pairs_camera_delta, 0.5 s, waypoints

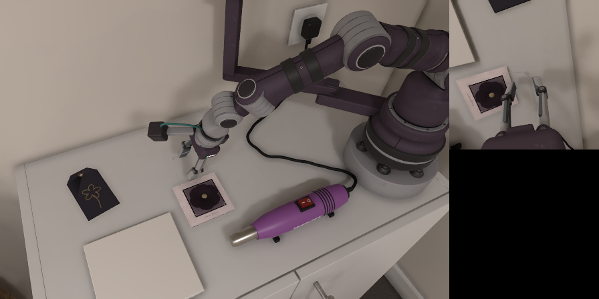R -67 23 652, -37 42 83, -40 -88 27, 34. Camera 555, 4 -65 -76

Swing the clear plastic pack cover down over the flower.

position x=+7 y=+3 z=-15 rotation rx=+10.8 ry=-3.8 rz=+3.8 grip=-10
